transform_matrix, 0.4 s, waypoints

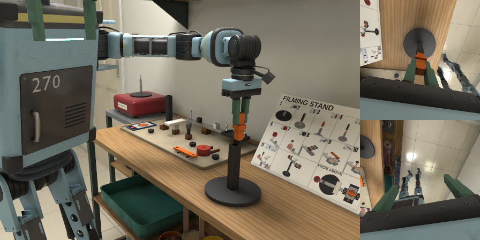R 374 -217 494, 0 0 -100, 0 -100 0, 110. L 574 224 249, 0 -1 -100, -52 -86 1, 19. Base. Camera 838 -638 498, -46 85 -27, 88 48 0
right matrix: 1.000 0.001 0.004 0.374 0.001 -1.000 0.000 -0.217 0.004 0.000 -1.000 0.494; gripper: 0.110
left matrix: 0.857 -0.515 0.000 0.574 -0.515 -0.857 -0.006 0.224 0.003 0.006 -1.000 0.249; gripper: 0.019
base: 0.000 0.000 0.000

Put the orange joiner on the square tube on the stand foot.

right matrix: 1.000 0.001 0.005 0.373 0.001 -1.000 -0.001 -0.216 0.005 0.001 -1.000 0.494
left matrix: 0.858 -0.514 0.003 0.567 -0.514 -0.858 -0.004 0.227 0.005 0.002 -1.000 0.246; gripper: 0.000
